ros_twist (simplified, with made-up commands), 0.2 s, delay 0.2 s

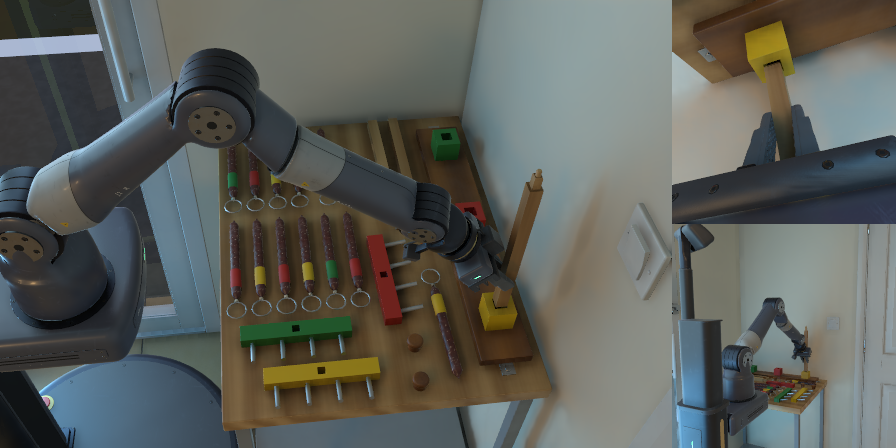R 766 -70 140, 65 0 -76, 0 100 0, 19. Base. Camera 412 -746 1078, 8 65 -75, 99 -11 1

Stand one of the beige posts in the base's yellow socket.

twist: {linear: {x: -0.003, y: 0.001, z: -0.011}, angular: {x: 0.00, y: 0.00, z: 0.00}}
gripper: {position: 0.000}
cmd_vel: {linear: {x: 0.000, y: 0.000}, angular: {z: 0.00}}
